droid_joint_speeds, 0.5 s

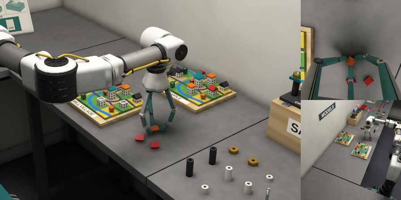R joints 90 88 -85 91 -91 89 -67, 448 -542 14, 0 0 -100, -35 -94 0, 27, tips 0 -19 199, 18 9 200, -18 10 200. Torso joints 278. Base. Camera -401 -1537 833, 56 67 -48, 77 -63 1

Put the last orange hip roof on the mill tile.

[0.06, 0.01, 0.09, 0.16, 0.02, 0.15, 0.10, 0.94, 0.000, 0.003, 0.001, -0.005, -0.003, 0.000, 0.002, -0.003, 0.000, 0.000, 0.000, 0.000, 0.000]
